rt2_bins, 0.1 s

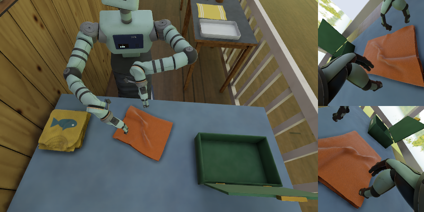R 671 -77 875, 0 0 -100, 55 84 0, 49, tips 13 9 105, 18 70 105, 4 70 105. L 524 60 898, 0 0 -100, -96 -28 0, 42, tips 13 -12 105, 18 -66 106, 3 -67 105. Base. Camera 1048 45 1697, -52 11 -85, 13 99 5

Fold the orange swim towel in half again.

0 130 127 126 128 128 131 102 128 128 128 128 128 128 128 128 128 127 119 125 129 129 133 122 128 128 128 128 128 128 128 128 128 128 128 128
